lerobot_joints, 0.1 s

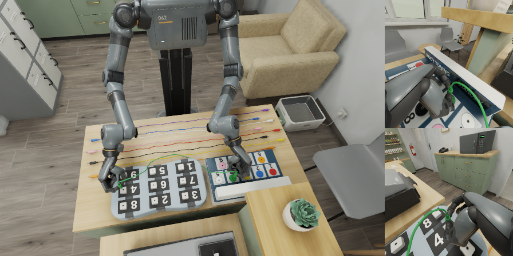R joints 19 26 -13 83 5 -55 96, 710 -329 107, 52 41 -75, 51 -85 -12, 1, tips 17 34 108, 25 56 109, 6 45 63, -14 43 57. L joints 31 13 -28 72 -12 -62 118, 739 148 101, 53 -39 -75, -46 -88 13, 1, tips 17 -33 108, 25 -56 109, 6 -45 63, -14 -43 56. Torso joints 769. Base. Camera 1006 -110 945, -53 12 -84, 18 98 3
{"right_j1.pos": 19.3, "right_j2.pos": 26.5, "right_j3.pos": -12.7, "right_j4.pos": 83.1, "right_j5.pos": 4.6, "right_j6.pos": -54.6, "right_j7.pos": 96.2, "right_grip.pos": 1, "right_thumb_x.pos": 16.7, "right_thumb_y.pos": 33.5, "right_thumb_z.pos": 107.7, "right_index_x.pos": 24.8, "right_index_y.pos": 56.4, "right_index_z.pos": 109.0, "right_middle_x.pos": 5.6, "right_middle_y.pos": 45.1, "right_middle_z.pos": 63.0, "right_ring_x.pos": -13.6, "right_ring_y.pos": 43.1, "right_ring_z.pos": 56.5, "left_j1.pos": 31.0, "left_j2.pos": 12.7, "left_j3.pos": -27.9, "left_j4.pos": 71.9, "left_j5.pos": -11.8, "left_j6.pos": -62.4, "left_j7.pos": 117.6, "left_grip.pos": 1, "left_thumb_x.pos": 16.7, "left_thumb_y.pos": -33.3, "left_thumb_z.pos": 107.6, "left_index_x.pos": 24.8, "left_index_y.pos": -56.3, "left_index_z.pos": 109.0, "left_middle_x.pos": 5.6, "left_middle_y.pos": -45.0, "left_middle_z.pos": 62.9, "left_ring_x.pos": -13.6, "left_ring_y.pos": -43.3, "left_ring_z.pos": 56.4, "t1.pos": 768.7, "forward.pos": 0.0, "left.pos": 0.0, "turn_left.pos": 0.0}

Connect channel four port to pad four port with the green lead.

{"right_j1.pos": 19.6, "right_j2.pos": 26.1, "right_j3.pos": -12.9, "right_j4.pos": 82.3, "right_j5.pos": 4.1, "right_j6.pos": -54.1, "right_j7.pos": 96.6, "right_grip.pos": 0, "right_thumb_x.pos": 19.0, "right_thumb_y.pos": 41.0, "right_thumb_z.pos": 104.6, "right_index_x.pos": 23.8, "right_index_y.pos": 47.5, "right_index_z.pos": 103.2, "right_middle_x.pos": 5.6, "right_middle_y.pos": 45.1, "right_middle_z.pos": 62.9, "right_ring_x.pos": -13.6, "right_ring_y.pos": 43.0, "right_ring_z.pos": 56.6, "left_j1.pos": 32.0, "left_j2.pos": 13.7, "left_j3.pos": -30.0, "left_j4.pos": 70.9, "left_j5.pos": -10.7, "left_j6.pos": -62.0, "left_j7.pos": 119.6, "left_grip.pos": 0, "left_thumb_x.pos": 18.9, "left_thumb_y.pos": -40.8, "left_thumb_z.pos": 104.4, "left_index_x.pos": 23.8, "left_index_y.pos": -47.4, "left_index_z.pos": 103.2, "left_middle_x.pos": 5.6, "left_middle_y.pos": -45.0, "left_middle_z.pos": 62.8, "left_ring_x.pos": -13.6, "left_ring_y.pos": -43.3, "left_ring_z.pos": 56.5, "t1.pos": 767.8, "forward.pos": 0.0, "left.pos": 0.0, "turn_left.pos": 0.0}
